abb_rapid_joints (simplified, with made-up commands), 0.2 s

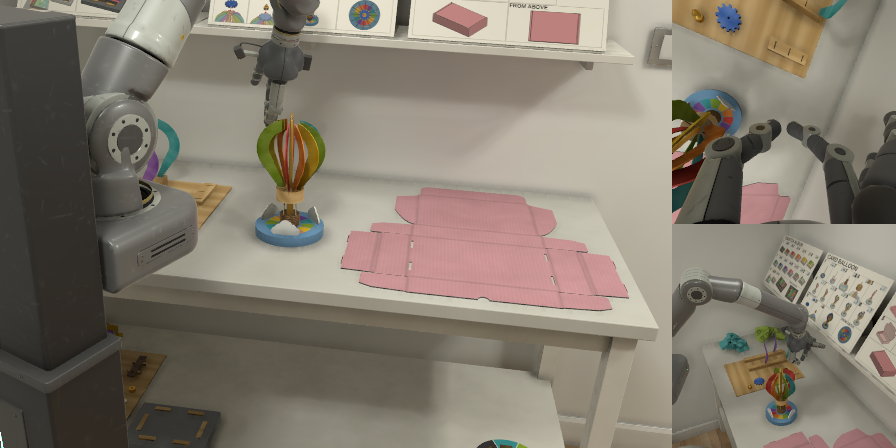R joints 8 35 22 88 -13 59 -48, 680 153 229, 9 27 -96, 76 61 24, 6, tips 0 -16 176, 30 124 156, 0 14 178, -30 125 157. Torso joints 779. Base. Camera -609 -752 666, 80 45 -41, 51 -86 5
MoveAbsJ [8.5,35.1,22.4,88.4,-13.2,59.4,-47.9], v10, fine, tool0;
g_MoveTo 6.4;
Set_thumb [0.0,-15.9,175.8];
Set_index [30.3,124.5,156.4];
Set_middle [0.0,13.8,178.0];
Set_ring [-30.3,125.0,156.7];
Set_torso [779.3];
Set_base [0.0,0.0,0.0];

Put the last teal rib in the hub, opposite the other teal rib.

MoveAbsJ [-0.5,33.0,19.3,93.5,-12.8,48.7,-31.9], v400, fine, tool0;
g_MoveTo 8.2;
Set_thumb [0.0,-16.2,175.9];
Set_index [30.3,124.2,156.6];
Set_middle [0.0,14.4,178.1];
Set_ring [-30.3,125.7,156.0];
Set_base [-0.1,0.0,0.0];
